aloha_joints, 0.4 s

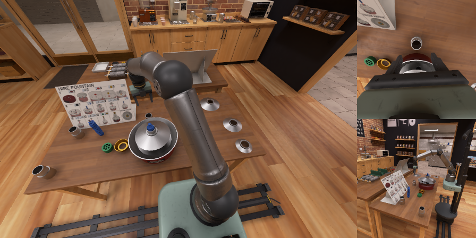R joints -25 37 1 76 0 67 10, 586 257 205, 0 0 -100, 26 -97 0, 76. Torso joints 443. Base. Camera 8 138 710, 63 -10 -77, -16 -99 0
[-0.434, 0.642, 0.009, 1.332, -0.004, 1.171, 0.181, 0.70, 0.443, 0.000, 0.000, 0.000]

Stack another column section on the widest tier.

[-0.438, 0.655, 0.008, 1.362, -0.008, 1.120, 0.186, 0.67, 0.443, 0.000, 0.000, 0.000]
